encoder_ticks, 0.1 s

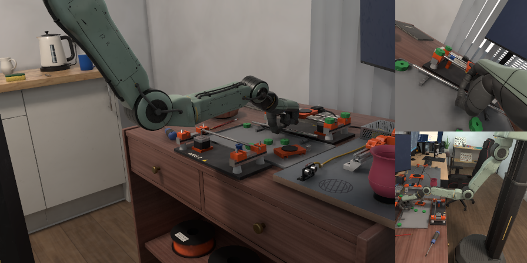R joints 0 21 74 13 -42 -7, 787 56 26, 28 14 -95, 96 5 29, 0, tips 23 46 128, 25 66 130, 8 53 76, -13 51 68. Torso joints 605. Base. Camera -92 -809 412, 50 81 -30, 84 -54 -6
2051,2290,2891,2193,1569,1970,0,23,46,128,25,66,130,8,53,76,-13,51,68,605,0,0,2048

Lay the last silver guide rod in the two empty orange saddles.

2052,2276,2932,2188,1540,1977,0,23,52,124,26,59,127,8,53,76,-13,50,69,605,0,0,2048
